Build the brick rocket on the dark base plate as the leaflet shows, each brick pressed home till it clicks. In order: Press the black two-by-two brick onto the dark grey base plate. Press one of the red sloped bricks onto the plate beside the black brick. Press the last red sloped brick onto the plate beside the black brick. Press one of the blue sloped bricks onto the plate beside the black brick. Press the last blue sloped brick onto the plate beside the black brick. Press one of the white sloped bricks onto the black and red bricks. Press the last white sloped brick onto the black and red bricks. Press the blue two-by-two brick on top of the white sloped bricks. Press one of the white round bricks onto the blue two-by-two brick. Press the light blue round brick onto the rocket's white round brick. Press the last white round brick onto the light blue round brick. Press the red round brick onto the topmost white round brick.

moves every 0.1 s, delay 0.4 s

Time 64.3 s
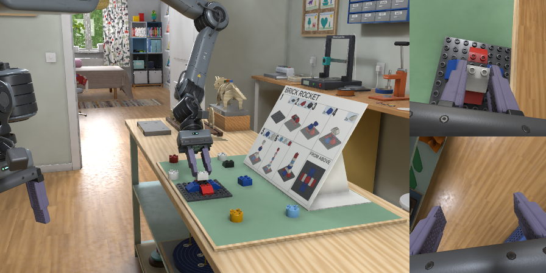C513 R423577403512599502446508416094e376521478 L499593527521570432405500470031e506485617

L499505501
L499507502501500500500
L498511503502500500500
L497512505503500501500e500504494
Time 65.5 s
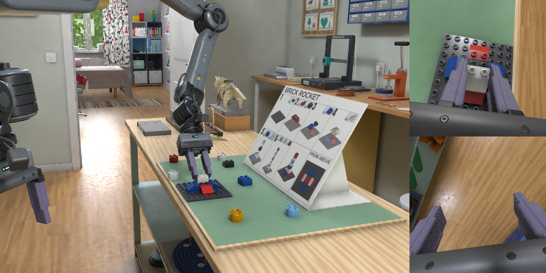C513 R424577403512599502446508416094e376521478 L499595527522569431405500470031e506486616

hold
L500501501500500500500
hold
hold
L500501500500500500514
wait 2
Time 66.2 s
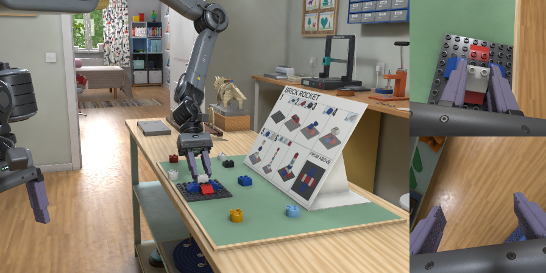C513 R423577403512599502446508416094e376521478 L499595527522569431405500470031e506486616

hold
hold
L499500500
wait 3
L500496501
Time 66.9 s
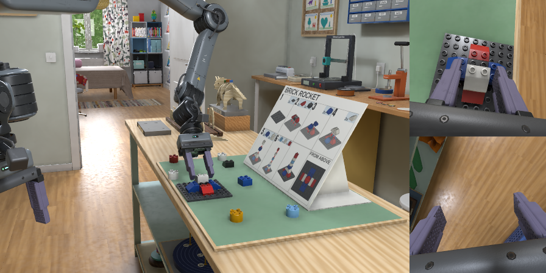C513 R423577403512599502446508416094e376521478 L499595527522569431405500470045e506486616

L499491505
L498485516501497503500
L496482527501493507500
L496486533501484516500
L496492533501475525500
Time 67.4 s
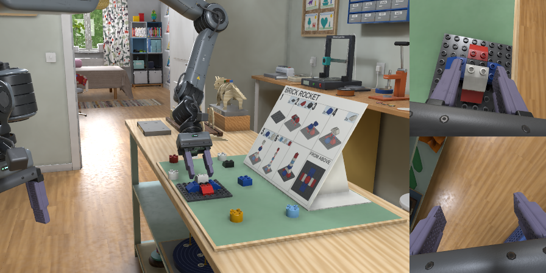C513 R423577403512599502446508416094e376521478 L498594528522569431405500470045e506486616

L496495531501470528500
L496497531502468527500
L496499531503467526500
L497499531503467525500
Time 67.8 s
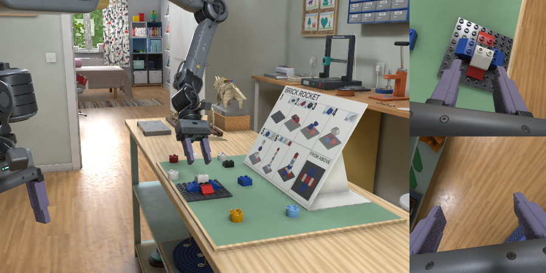C513 R423577404512599502446508416094e376521478 L497587540521574436413484453045e506478625

L497500531503466523500
L497500532504465522500
L496500531505464521500
L497500531505463519500
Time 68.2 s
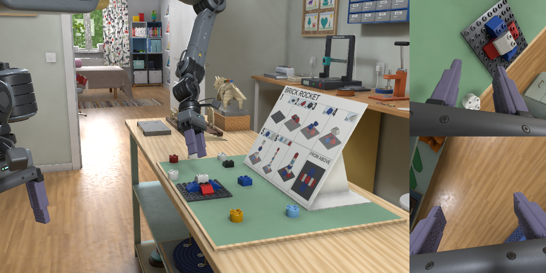C513 R423577403512599502446508416094e376521478 L495586553517584448458459419045e505470633

L497501530505463518500
L497501531506463517500
L497501531507461515500
L497501531507461513500
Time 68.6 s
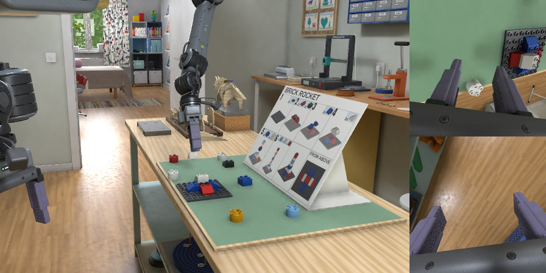C513 R423577403512599502446508416094e376521478 L494586567512592462519460410045e503463639

L497502531507461512500
L497502531508460511500
L497502531509460509500
L496502532509460507500
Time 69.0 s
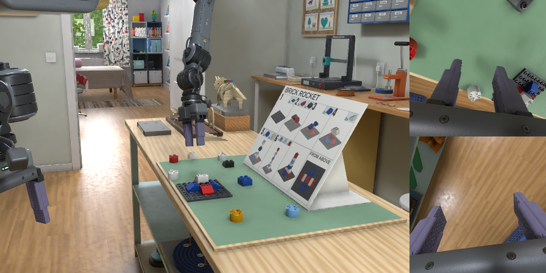C513 R423577403512599502446508416094e376521478 L493586581507597476573479435045e502458642

L496503535509461505500
L497504537508465504500
L497507533505478503500
L498510525502492501500
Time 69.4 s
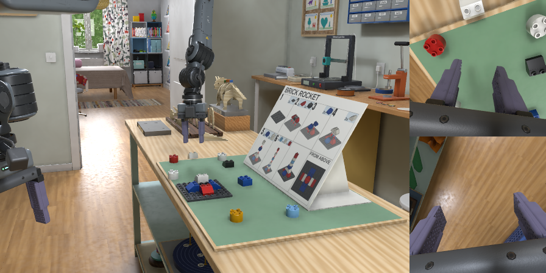C513 R423577403512599502446508416094e376521478 L491587595502600491599497487045e501455644

L498509513
L499507504
hold
hold
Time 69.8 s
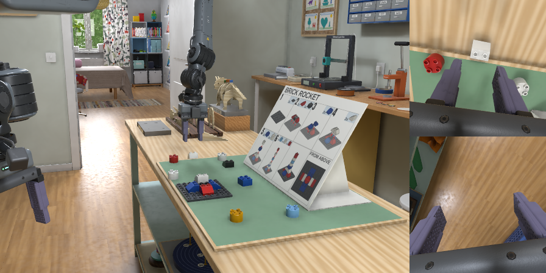C513 R423577403512599502446508416094e376521478 L490590610498600501596501529045e500453645

L500500500
hold
hold
L500503500
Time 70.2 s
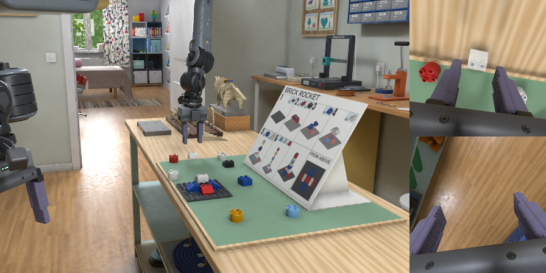C513 R423577403512599502446508416094e376521478 L490592612499600501596501529045e500454645

L500507501499501500500
L500514501497502499500
L500519501496502498500
L499520501496501499500
L499518500497501499500
L500512500
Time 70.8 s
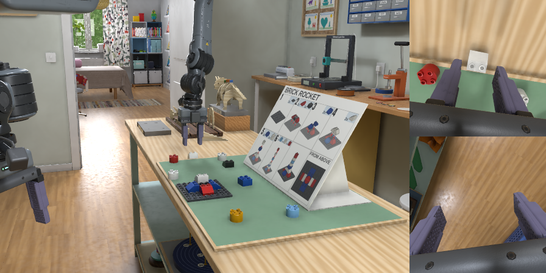C513 R423577403512599502446508416094e376521478 L490594612499600500596501528045e500456644

L500506500500500500500
L501502500
L501501500
hold
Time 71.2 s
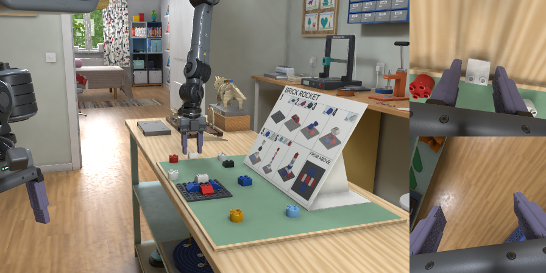C513 R423577403512599502446508416094e376521478 L489603612501600495597501526045e500462643

hold
L500500500500500500460
L500500500500500500460
L500500500500500500460
hold
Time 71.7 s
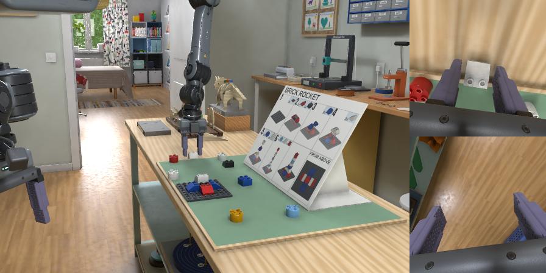C513 R423577403512599502446508416094e376521478 L490604612501600495597501526045e501463642

L500500500500500500469
hold
hold
hold
hold
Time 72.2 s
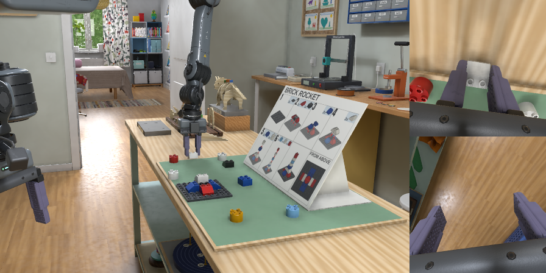C513 R423577403512599502446508416094e376521478 L490604612501600495597501526031e501463642

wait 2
L500495500
L500489498500501500500
L502480490500503500500
L503474480501508500500
L504476469503523500500
L505483461504537500500
L505488458504543500500
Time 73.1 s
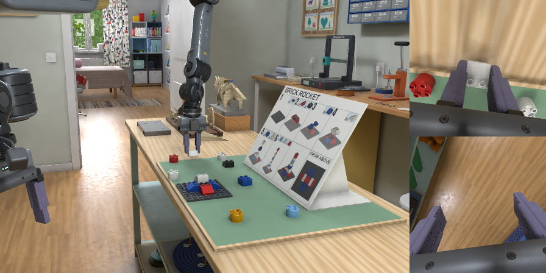C513 R423577403512599502446508416094e376521478 L490600611500600495597501525031e500461643

L505491459504544499500
L506493460504544498500
L506494460504544498500e512520473
L505495460504544497500e513518471
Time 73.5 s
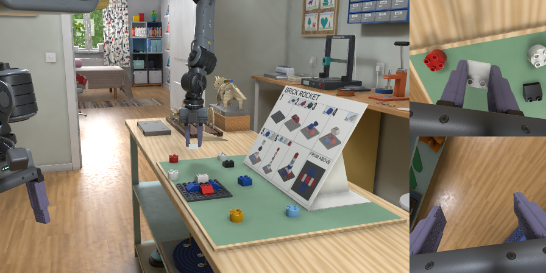C513 R423577403512599502446508416094e376521478 L492591597500600499599500484031e502459642

L506495460503544496500
L505496460502543496500
L506496459501543496500
L506497460500543495500
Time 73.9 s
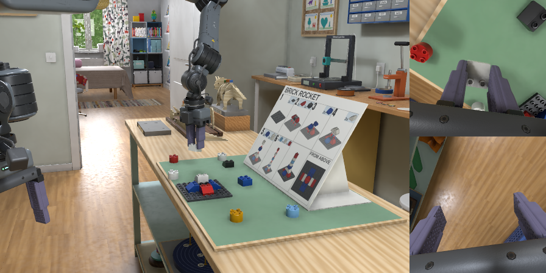C513 R423577403512599502446508416094e376521478 L494588579504600504567500426031e506467633

L505497460500543495500
L505497460499543496500
L505497460498543496500e506500482
L505498461497543496500e506498483
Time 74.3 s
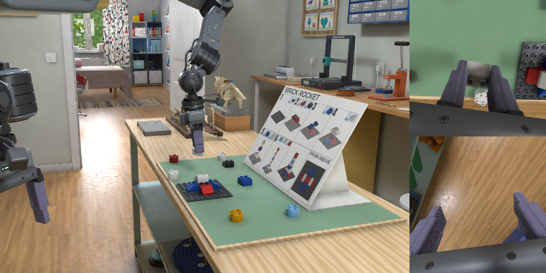C513 R423577403512599502446508416094e376521478 L496586561512599501507501400031e510473621

L505499460497542497500
L505500459497542498500
L505502458496540498500
L504507462497528499500
